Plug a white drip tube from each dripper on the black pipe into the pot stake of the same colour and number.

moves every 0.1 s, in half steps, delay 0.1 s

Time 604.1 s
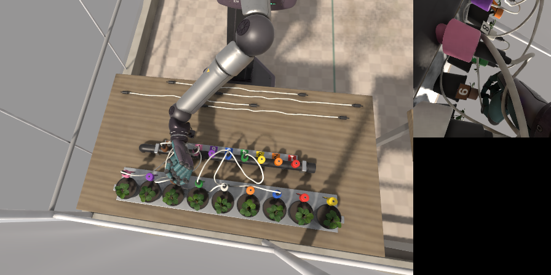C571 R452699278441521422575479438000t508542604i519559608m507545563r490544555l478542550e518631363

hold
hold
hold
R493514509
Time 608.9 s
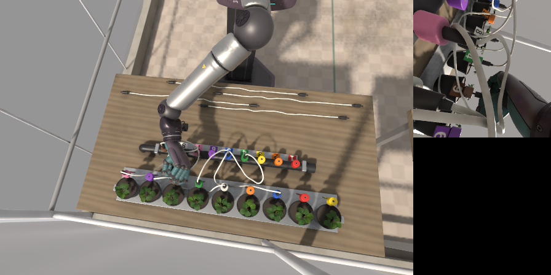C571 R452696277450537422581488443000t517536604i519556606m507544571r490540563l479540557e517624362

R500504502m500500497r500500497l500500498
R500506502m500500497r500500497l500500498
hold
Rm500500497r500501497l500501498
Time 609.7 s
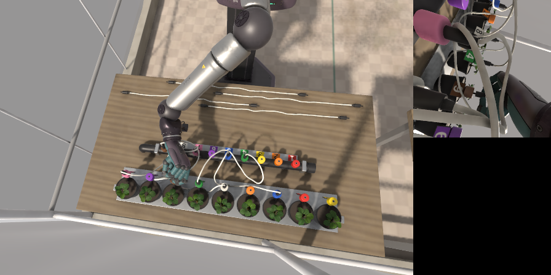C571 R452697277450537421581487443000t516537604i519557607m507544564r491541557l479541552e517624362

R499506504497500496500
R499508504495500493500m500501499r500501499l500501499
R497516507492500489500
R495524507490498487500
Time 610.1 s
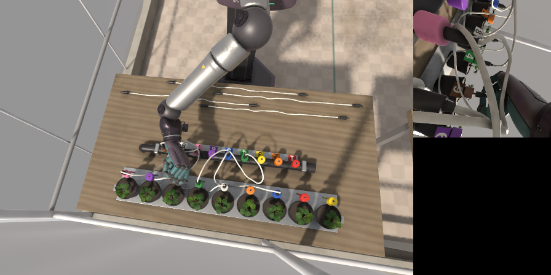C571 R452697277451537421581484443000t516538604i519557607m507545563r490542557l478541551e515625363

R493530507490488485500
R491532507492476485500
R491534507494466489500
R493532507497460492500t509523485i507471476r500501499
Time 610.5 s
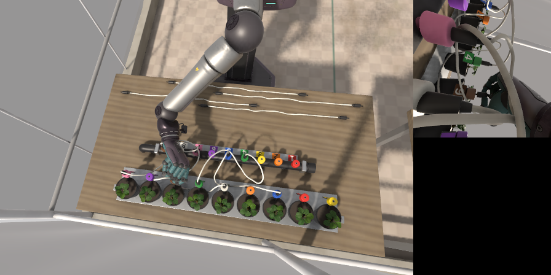C571 R451698277461535415583474451000t512541601i518558608m507546562r490542556l478542551e506631364

R495532509499458496500
R497530509502458498500
R500528512502470500500t510521487i508469472
hold
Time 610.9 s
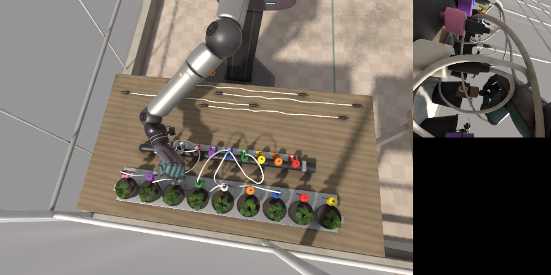C571 R451700276485535407592471475000t512545599i518557610m507546562r490543556l478542551e494639368

Rt510521487i508469470
hold
hold
R504514512t510521486i509469468
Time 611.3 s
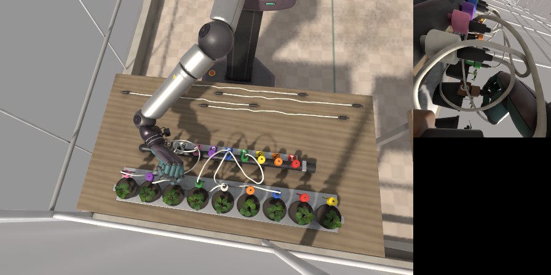C571 R451700276487534407593471477000t512545600i518556611m507547563r490543556l478542551e493640368

R501508508
R501504506
R501500504t510521487i508469471
Rt508513493i506477478m500497503r500499502l500499501
Rt506497504i502494491m500497508r500499504l501498505
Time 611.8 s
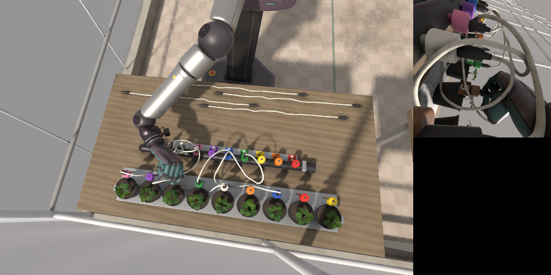C571 R451700276487534407593471477000t513545600i518554611m506546562r490543556l478542551e493639368

Rt504486507i500509496m500497510r500497507l500499506
Rt504483508i499510496m500499507r500498508l501498507
Rt503484505i500508495m499500507r500499507
Rt502493501i500503496m499500506r500500503
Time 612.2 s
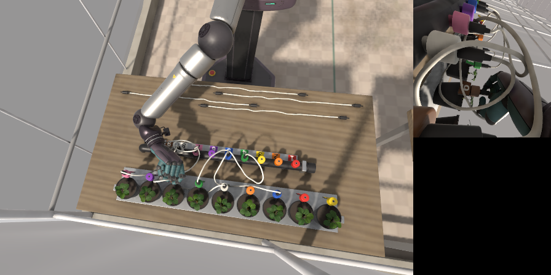C571 R451700276487535407593471477008t517532607i517565609m507543568r490540564l479539558e493639368

Rt501497499i500501497m500500506l500500501
R502500498i500499498m500501507
R504496497501498504500t500500499m500501508
R506492497499496508500i500497499m500502508
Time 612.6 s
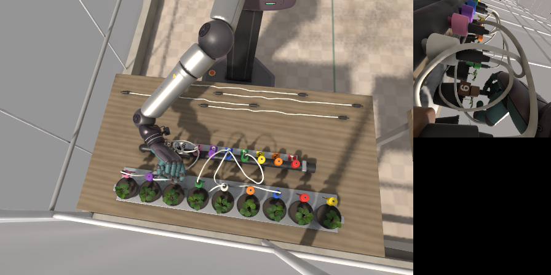C571 R451700277488535407593471477013t518527607i517568606m506542572r490540566l479539560e493639368

R508484499496492515500t499501500i500496500m500503507
R510478500495490519500t499502500
R510472500496490523500i500497500
R509472503496490523500i500498500
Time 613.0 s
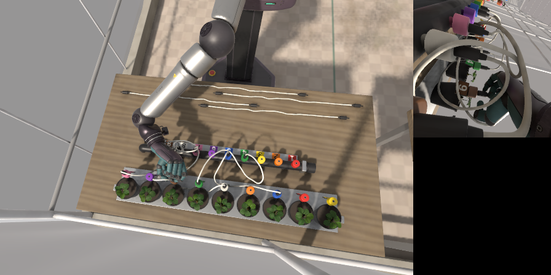C571 R452698277489532406596479482011t517528606i518565607m506544578r490540566l479539560e495637367

R509476503495492519500i500500501m499501502
R507480503496494515500m499502500
Rm500501498
Rm500499497
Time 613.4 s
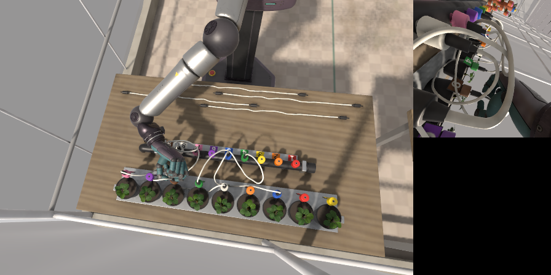C571 R453694277490529405598489486011t517529606i518565607m506546579r490540566l479539560e497635366

Rm500499497
hold
Rm500499498
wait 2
R503498504m500499499
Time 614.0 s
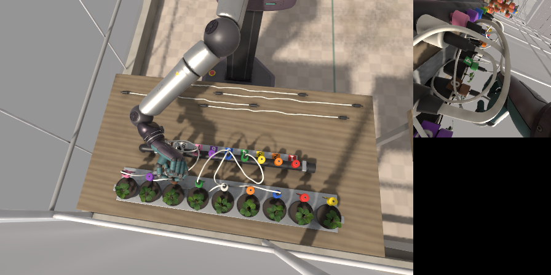C571 R453694277490529405599490487010t517529606i518565607m506544575r490540566l479539560e497635366

hold
hold
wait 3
R503500504t500505500i500495500
R503502504
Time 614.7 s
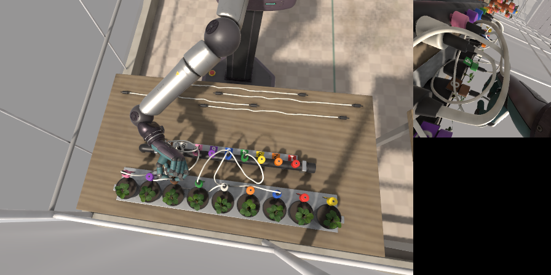C571 R454694277490529405599490486009t517530606i518564608m506543574r490540566l479539560e497635366

hold
Ri500495500
Rt500501500
R500498502t500502500i500495500
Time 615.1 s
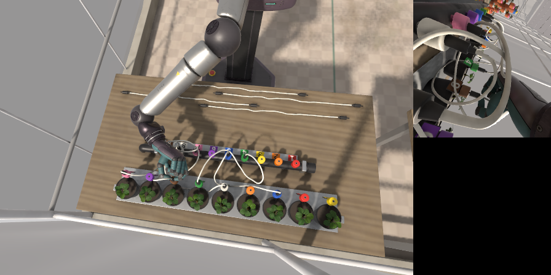C571 R454694277490529405599490487001t517534606i518558608m506543574r490540566l479539560e498635366

Rt500503500i500495500
Rt500503500i500495500
Rt500499499i500499499
Rt501504497i501495497m500500499r500500499l500500499
Rt501509495i502491494m500500497r500500497l501500497
Rt501512494i502489493
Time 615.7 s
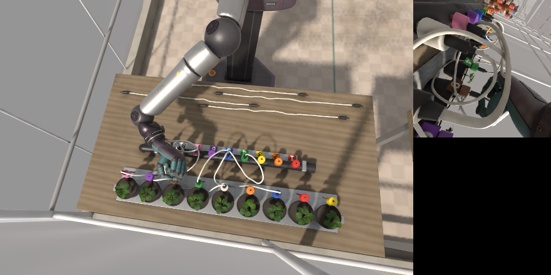C571 R454694277490529405599490487000t518537605i519553607m506543573r490540565l479539558e498635366

Ri502490494m500500497r500500497l501501497
R500502502i502490494m500500497r500500497l501500497
R500508502t501511494m500500497r500500497l500500498
R500514502m500500497r500500497l500500498
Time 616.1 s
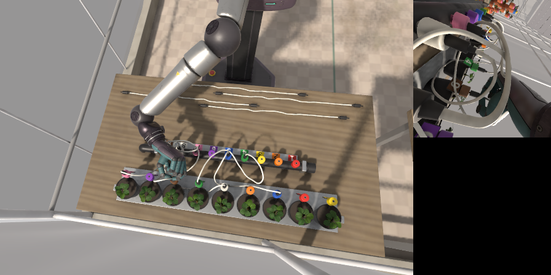C571 R454694277490528405599490487000t517538605i519553607m506543568r491540561l479539555e497635366

R501518504i502489494m500500497r500500497l500500498
R501518504
Rm500500497r500501498l500501498
R499516504502500500500
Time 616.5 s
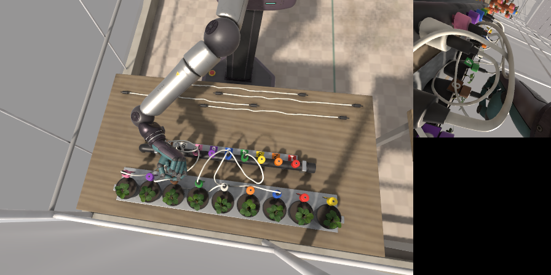C571 R454694277490528404599490487000t516538605i520553608m506543565r491540558l479539553e497636366

hold
R499516504m500501499r499501499l500501499
R499518504
R499528506
R497538509m500501499r500501499l500501500
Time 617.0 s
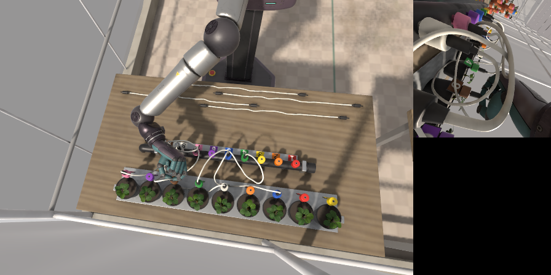C571 R454694277491528405599490487000t516538605i520553607m506544563r490541557l478541551e497636367

R497540509
hold
hold
hold
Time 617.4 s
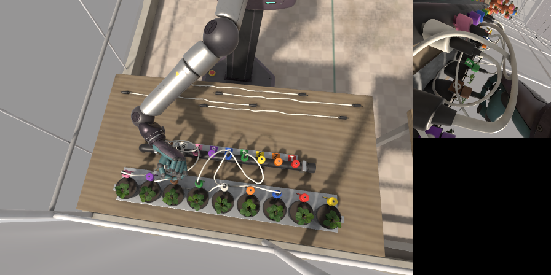C571 R454695277491527404599490487000t516538605i520553607m506545563r490542556l478542551e496637367

R495540507
R493542509
hold
hold
R497528507
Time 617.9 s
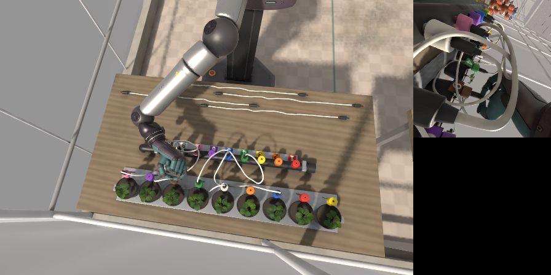C571 R454695277491527404599490488000t516538606i519553608m506545563r490542556l478542551e496637367

R499512504e508506497
R500500502
R502488500
R502486500
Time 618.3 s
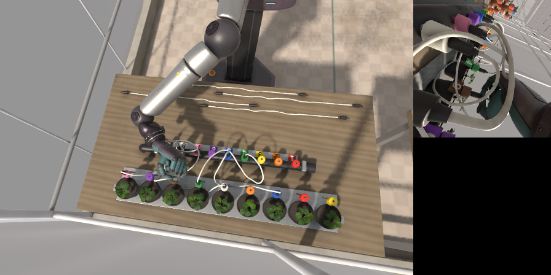C571 R454695277490529405599490487000t516538606i520553608m506545563r490542556l478542551e498636366

hold
Rt502510495i501490494r500501499
R500490502t502512494i501489493
hold
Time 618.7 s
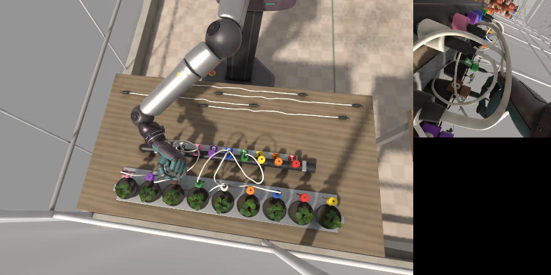C571 R454694277490529405599490487000t517537606i520552608m506545563r490543556l478542551e498635366

hold
R500496502t501507496i500494496m500499503r500499502l500499501
R500498500t501498500i499504498m500499506r500498506l501499503
Rt500493501i498512500m500498508r500497507l501498507
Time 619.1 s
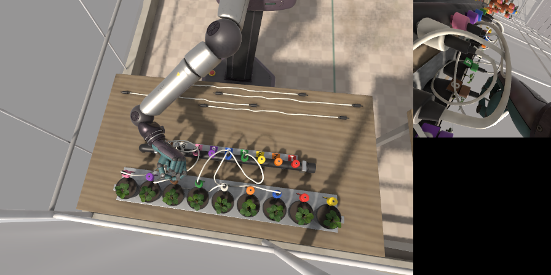C571 R454694277490528405599490487000t518537606i519553607m506544565r490542558l478541552e498635366

Rt499492502i498513501m500500505r500499507l501498506
Rt499493501m500500502
Rt500497499i500503500m500500502r500500502l500500502
R501502504m500500504r500500502l500500502
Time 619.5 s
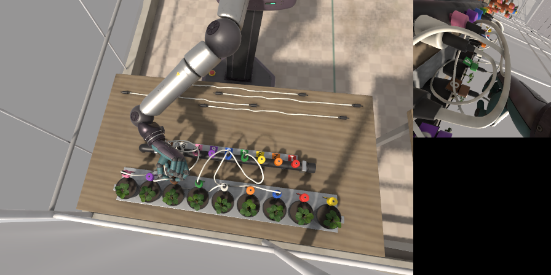C571 R454694277490529405599490487010t517529607i517565608m506543571r490540565l479539558e498635366

R501500506i500499500
R503494522
R507484541
R508466566505506493500
